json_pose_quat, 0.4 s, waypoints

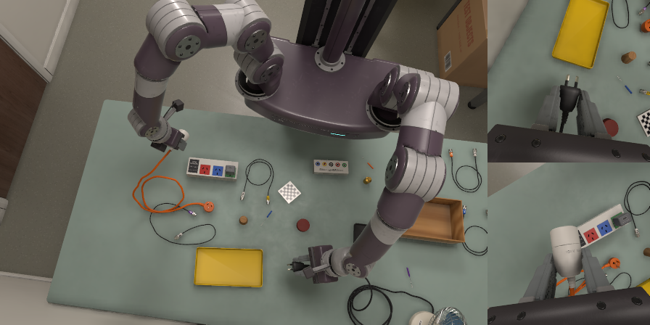R 264 -394 215, -16 11 -98, 18 98 8, 39. L 522 58 148, 17 -49 -86, -94 -34 1, 28. Base. Camera 579 -98 1175, -30 -8 -95, -25 97 0
{"right": {"position": [0.264, -0.394, 0.215], "rotation": [0.084, -0.089, -0.991, -0.047], "gripper": 0.039}, "left": {"position": [0.522, 0.058, 0.148], "rotation": [0.156, 0.789, -0.553, 0.218], "gripper": 0.028}, "base": [0.000, 0.000, 0.000]}

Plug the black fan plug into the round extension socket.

{"right": {"position": [0.345, -0.305, 0.237], "rotation": [0.038, -0.277, -0.948, -0.154], "gripper": 0.001}, "left": {"position": [0.478, -0.007, 0.183], "rotation": [0.175, 0.788, -0.551, 0.211], "gripper": 0.018}}
